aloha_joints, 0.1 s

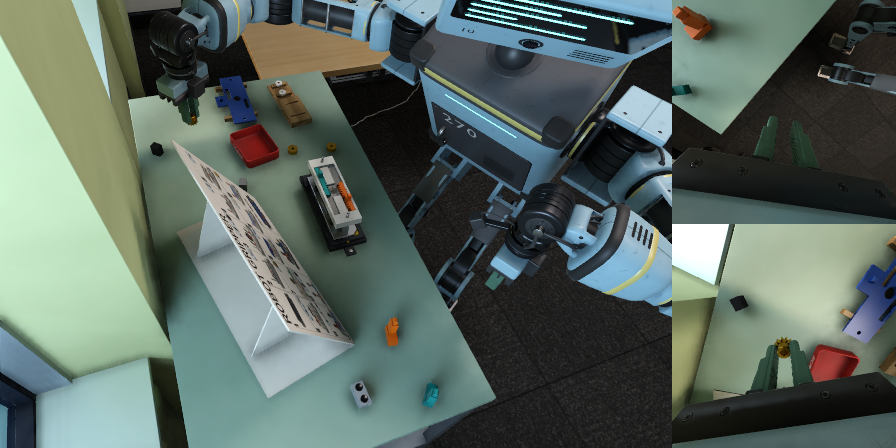R joints 114 73 -74 84 -94 98 -92, 508 -538 111, 1 -1 -100, -98 -21 -1, 17. L joints 124 56 -81 134 99 -97 -9, 376 219 129, 0 0 -100, -100 -5 0, 19. Torso joints 332. Base. Camera 942 231 874, -48 -34 -81, -67 74 9
[2.173, 0.979, -1.421, 2.338, 1.719, -1.687, -0.153, 0.17, 1.995, 1.271, -1.288, 1.462, -1.638, 1.712, -1.603, 0.16, 0.332, 0.000, 0.000, 0.000]

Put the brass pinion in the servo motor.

[2.176, 0.978, -1.419, 2.338, 1.723, -1.689, -0.152, 0.17, 2.060, 1.281, -1.353, 1.639, -1.576, 1.722, -1.742, 0.08, 0.331, 0.000, 0.000, 0.000]
